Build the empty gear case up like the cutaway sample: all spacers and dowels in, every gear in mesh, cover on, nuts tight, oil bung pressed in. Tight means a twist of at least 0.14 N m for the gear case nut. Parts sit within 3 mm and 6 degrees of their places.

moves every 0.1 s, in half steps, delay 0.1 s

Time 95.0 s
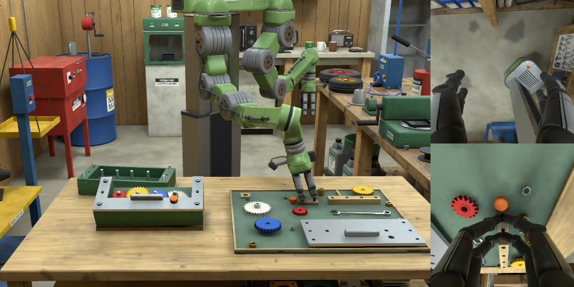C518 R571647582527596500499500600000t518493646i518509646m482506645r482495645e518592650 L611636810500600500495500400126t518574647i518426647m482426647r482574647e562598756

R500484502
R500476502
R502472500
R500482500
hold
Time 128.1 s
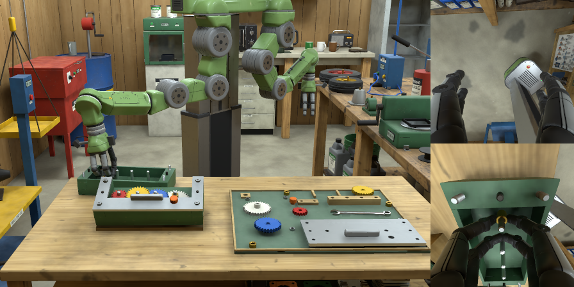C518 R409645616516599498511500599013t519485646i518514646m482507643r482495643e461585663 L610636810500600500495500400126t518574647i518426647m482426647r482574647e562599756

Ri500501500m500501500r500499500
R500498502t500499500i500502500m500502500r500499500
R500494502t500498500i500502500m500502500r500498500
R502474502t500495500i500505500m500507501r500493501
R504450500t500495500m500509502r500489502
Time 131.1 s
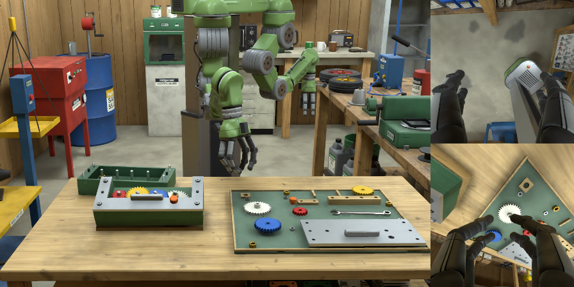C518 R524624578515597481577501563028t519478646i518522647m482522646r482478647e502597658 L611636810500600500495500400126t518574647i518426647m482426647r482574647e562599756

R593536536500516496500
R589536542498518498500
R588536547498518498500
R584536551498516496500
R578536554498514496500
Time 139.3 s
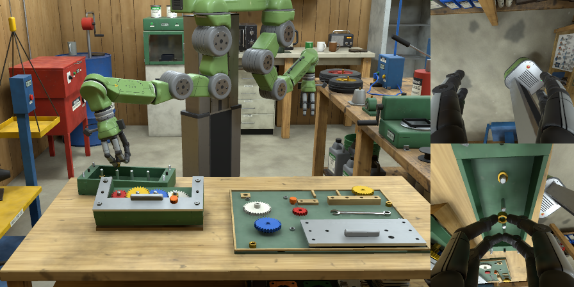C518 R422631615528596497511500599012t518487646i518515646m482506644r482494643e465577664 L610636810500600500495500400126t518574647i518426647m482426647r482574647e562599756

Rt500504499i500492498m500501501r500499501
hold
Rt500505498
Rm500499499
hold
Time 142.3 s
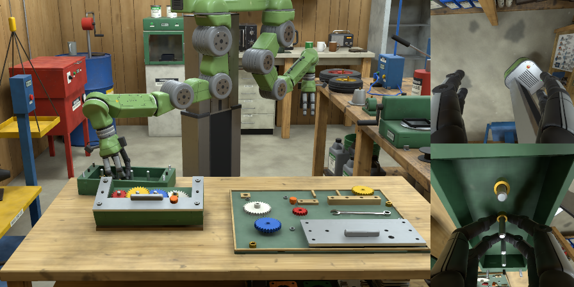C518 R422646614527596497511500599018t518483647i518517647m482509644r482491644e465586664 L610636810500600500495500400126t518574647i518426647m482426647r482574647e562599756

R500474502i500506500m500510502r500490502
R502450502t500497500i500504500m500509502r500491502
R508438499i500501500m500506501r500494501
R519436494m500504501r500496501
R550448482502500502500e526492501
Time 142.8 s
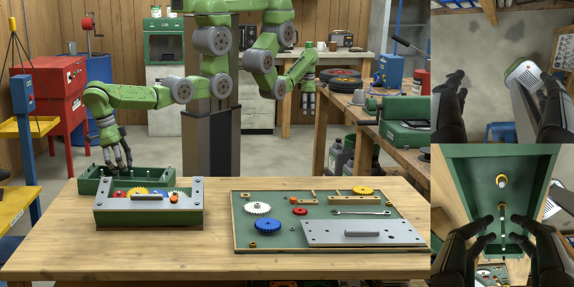C518 R424633614527596497511500599028t518478647i518522647m482520646r482480646e467579664 L610636810500600500495500400126t518574647i518426647m482426647r482574647e562599756

R583464471502500504500e545512503
R599474463500500504500e551516504
R602476462500500504500
R604478462500500504500
R602478462500500504500
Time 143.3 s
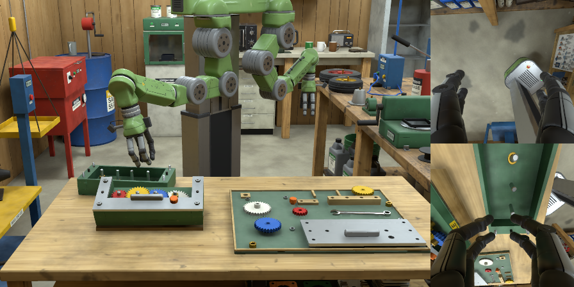C518 R446626605522597497511500599028t518478647i518522647m482521646r482478647e477582666 L610636810500600500495500400126t518574647i518426647m482426647r482574647e562599756

R602480462500500504500
R602480462500498504500
R602482462500500504500
R602484462500500504500
R602484462500500504500
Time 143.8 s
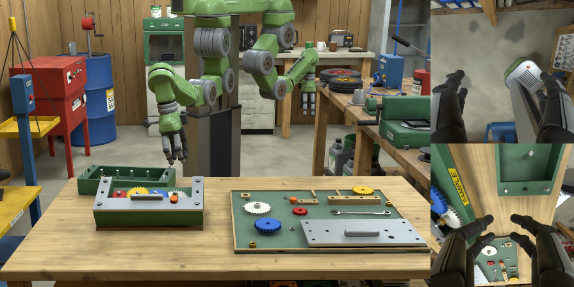C518 R477621593516599498511500599028t518478647i518522647m482521646r482478647e489584663 L610636810500600500495500400126t518574647i518426647m482426647r482574647e562599756

R602486462500500504500
R602494462500500504500
R600506463500500504500
R597522465498500504500e531512472
R593538466498500504500e534512476 Le500498500
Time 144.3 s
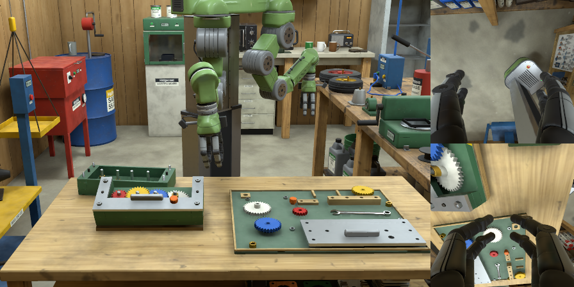C518 R505621583511599500511499599028t518478647i518522647m482522646r482478647e497586655 L610636810500600500495500400126t518574647i518426647m482426647r482574647e562599756

R593544466498500502500
R593546466498500502500
R591546466498500504500e539518468 Le500498500
R587546468498500504500
R572538474
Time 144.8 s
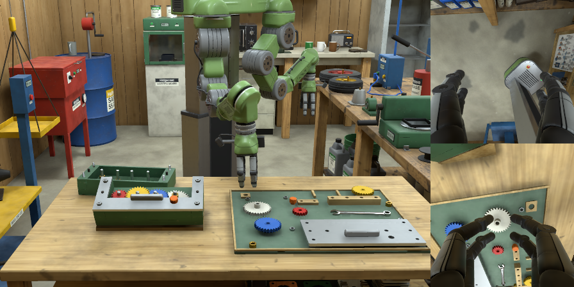C518 R528633574506600501511499599028t518478647i518522647m482522646r482478647e506589647 L611636810500600500495500400126t518574647i518426647m482426647r482574647e562599756

R552528482498500500500
R525514491
hold
hold
hold
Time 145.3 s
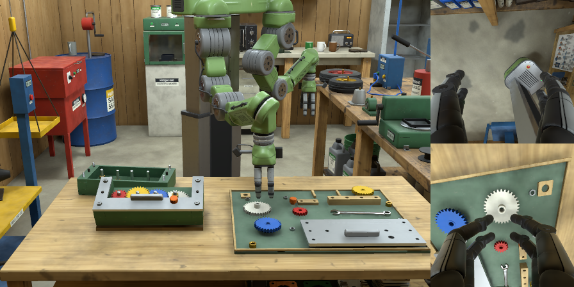C518 R537638570505600500511499599028t518478647i518522647m482522646r482478647e511591642 L611636810500600500495500400126t518574647i518426647m482426647r482574647e562599756

hold
hold
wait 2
R496498502
hold
hold
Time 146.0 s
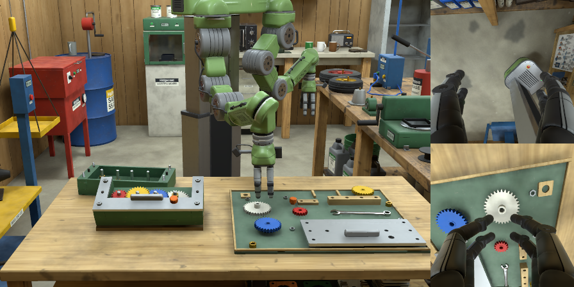C518 R537638570506600500511499599028t518478647i518522647m482522646r482478647e511591642 L611636810500600500495500400126t518574647i518426647m482426647r482574647e562599756

R500500502
R500510502
R498526500
R496534500
R496534500498500500500
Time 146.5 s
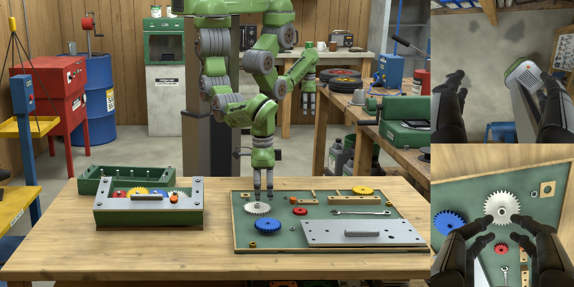C518 R537641570506600500511499599028t518478647i518522647m482522646r482478647e511593642 L611636810500600500495500400126t518574647i518426647m482426647r482574647e562599756

R498528502t500505500i500495500m500495500r500505500
R498520504
R498510502t500505500i500495500m500495500r500505500
R498504502t500501500i500498500m500499500
Rt500506498i500492497m500492497r500508497
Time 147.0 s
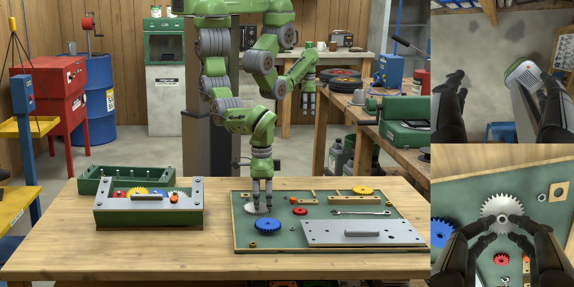C518 R536648570505600500511500599019t518483647i518518647m482517646r482483647e511596643 L610636810500600500495500400126t518574647i518426647m482426647r482574647e562599756

Rt500512496i500484494m500484494r500516494
Rt500517492i500476489m500477489r500523489
R500498502i500478490m500483492
R500494502t500516493i500477490m500486494
R500488502r500514493
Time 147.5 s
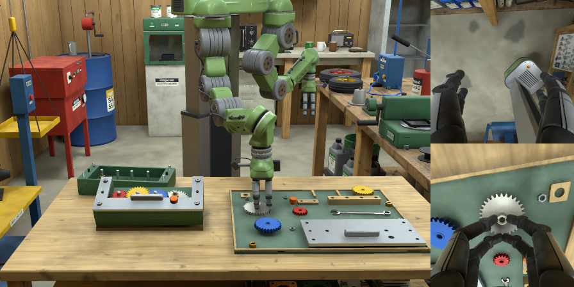C518 R536648570505600499511500599012t518487646i518514645m482506642r482495642e511596643 L610636810500600500495500400126t518574647i518426647m482426647r482574647e562599756

R498480502i500476489m500486493
R498474502
R500476502
R500486502
hold
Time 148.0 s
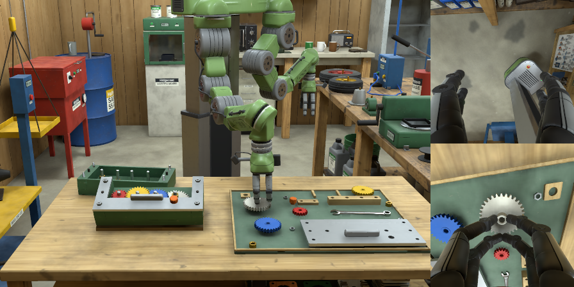C518 R536644570506600499511500599012t518486646i518514646m482505643r482494643e511594643 L610636810500600500495500400126t518574647i518426647m482426647r482574647e562599756

hold
hold
R482486522500516500500
R463472544500532500500
R444462557500546500500
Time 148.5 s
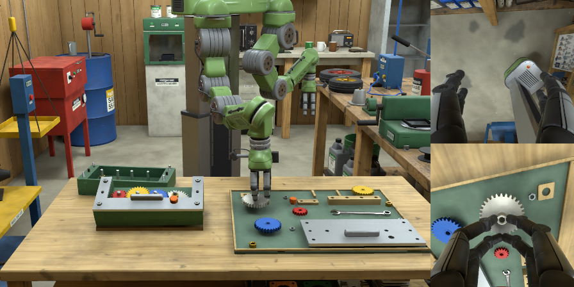C518 R533640574505600498522500598012t518486646i518514646m482505643r482494643e509595648 L611636810500600500495500400126t518574647i518426647m482426647r482574647e562599756

R430454560502556500500
R420452555502560500500
R410454544502560502500e469474548 Le500502500
R405458531502558502500
R400462521502556502500
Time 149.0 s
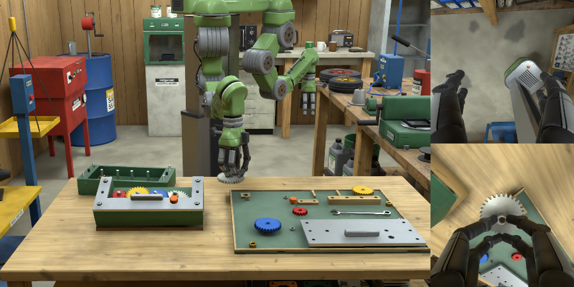C518 R510628587504600495569501572012t518486646i518514646m482505643r482494643e500593662 L610636810500600500495500400126t518574647i518426647m482426647r482574647e562599756

R395470512504554502500
R394478506502552500500
R392490506502548500500
R391500512502546502500
R396504528500544502500
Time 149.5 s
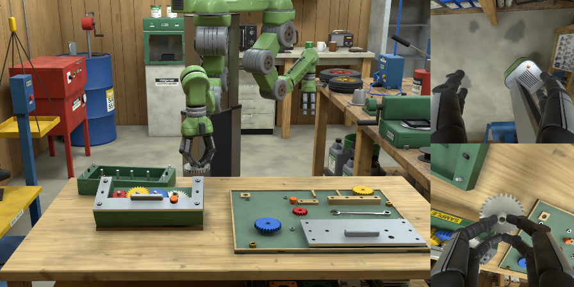C518 R484624589503600495593499536012t518486646i518514646m482505643r482494643e494590663 L610636810500600500495500400126t518574647i518426647m482426647r482574647e562599756

R402506543500542502500
R405508555502544502500
R408508557500546502500
R407512553500550502500
R409516546502550502500
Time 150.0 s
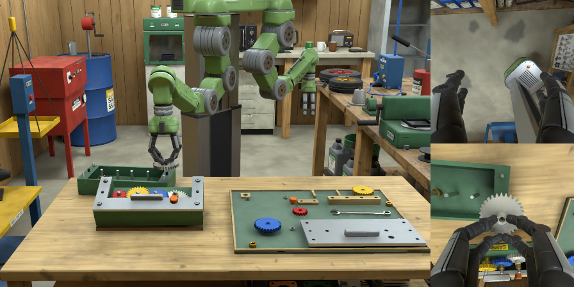C518 R455626603500600494599499489012t518486646i518514646m482505643r482494643e487594670 L610636810500600500495500400126t518574647i518426647m482426647r482574647e562599756

R423516533502544502500
R442516519500534502500
R469508509500520502500
hold
hold
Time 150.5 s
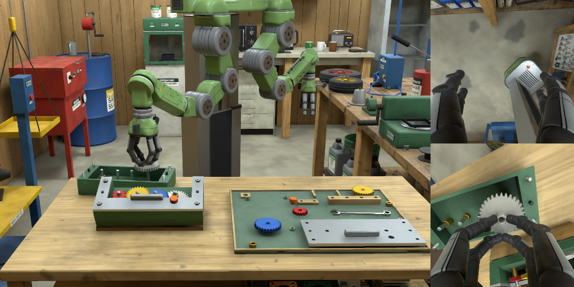C518 R442630608499600495593500463012t518486646i518514646m482505643r482494643e484597670 L610636810500600500495500400126t518574647i518426647m482426647r482574647e562599756

hold
hold
R500500500
R500506500
R500514502
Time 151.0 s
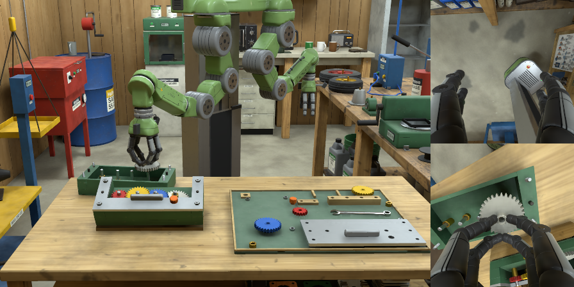C518 R442630608498600495593500464012t518486646i518514646m482505643r482494643e484597670 L610636810500600500495500400126t518574647i518426647m482426647r482574647e562599756

R500520504
R502518502e502508504
R502520500e504504504
R500528502e505506508
R500536502e505512508
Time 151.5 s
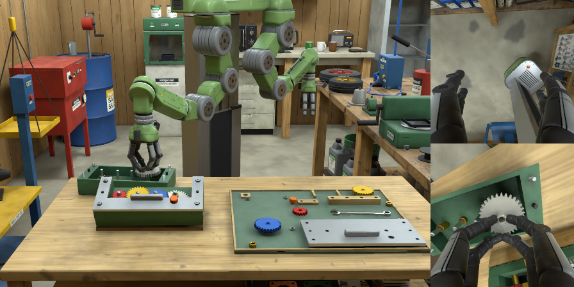C518 R443637608498600495593500464012t518486646i518514646m482505643r482494643e485600671 L610636810500600500495500400126t518574647i518426647m482426647r482574647e562599756

R500538502
R500532500
R500522500
R500512502
R500506502
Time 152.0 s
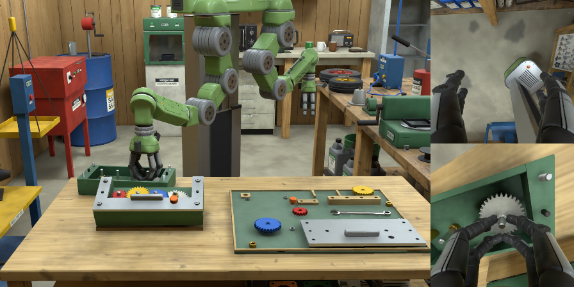C518 R442644608498600495593500464012t518486646i518514646m482505643r482494643e485604672 L610636810500600500495500400126t518574647i518426647m482426647r482574647e562599756

hold
hold
R502498502t500513495i500483493m500490495r500511495
R500496502t500504498i500494498m500496498r500504498
R500496500t500499500i500501500m500501500r500499500
